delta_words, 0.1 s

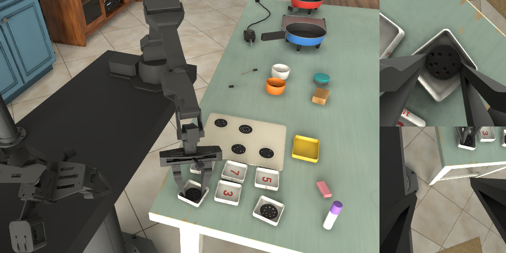R -188 482 374, 45 81 37, 89 -40 -21, 66. L 6 620 490, 6 92 -40, -99 0 -14, 41. Camera 635, 0 64 76, 100 0 0

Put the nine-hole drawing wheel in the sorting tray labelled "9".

R right 0 tipaway 0 L near 1 tipaway 0 open 15
